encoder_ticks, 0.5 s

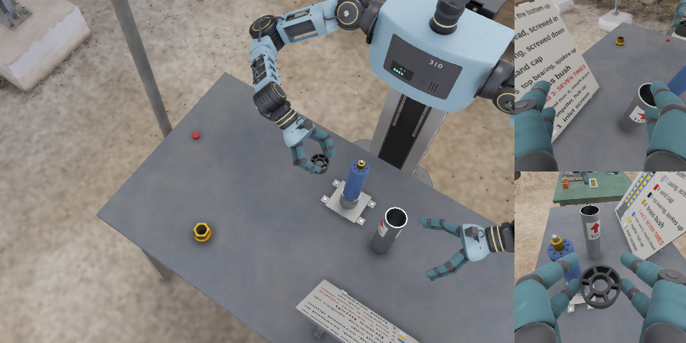R joints 34 55 -32 116 106 -63 45, 445 -87 292, 11 86 -51, 99 -13 0, 45, tips 19 -31 131, 19 31 131, -19 32 132, -19 -32 131. L joints 6 52 11 112 96 -70 51, 502 262 302, 50 -71 -50, -82 -57 0, 112, tips 19 66 131, 19 -66 131, -19 -66 131, -19 66 131. Torso joints 758. Base. Camera 1036 175 1477, -35 -29 -89, -59 81 -3
2432,2675,1688,3373,3255,1337,2565,45,19,-31,131,19,31,131,-19,32,132,-19,-32,131,2118,2641,2169,3326,3142,1247,2627,112,19,66,131,19,-66,131,-19,-66,131,-19,66,131,758,0,0,2048

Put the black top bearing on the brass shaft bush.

2501,2651,1677,3419,3344,1234,2548,45,19,-30,131,19,30,131,-19,23,130,-19,-24,129,2118,2641,2168,3326,3141,1248,2627,112,19,66,131,19,-66,131,-19,-66,131,-19,66,131,758,0,0,2048
